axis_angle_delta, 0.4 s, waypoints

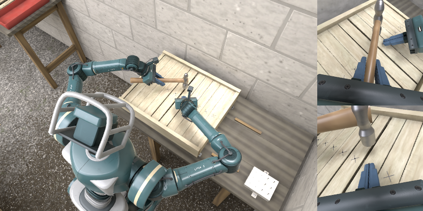R 548 -42 139, 56 48 -68, 64 -77 -2, 1. L 531 87 212, 39 -54 -74, -82 -57 -1, 21. Base. Camera -81 -406 1287, 38 34 -86, 60 -80 -5

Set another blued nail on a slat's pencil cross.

right position: 0.0 0.0 0.0; rotation: -0.39 0.92 0.04 0.6; gripper: 1.6
left position: 0.0 0.0 0.1; rotation: -0.78 -0.63 0.00 0.9; gripper: 0.0
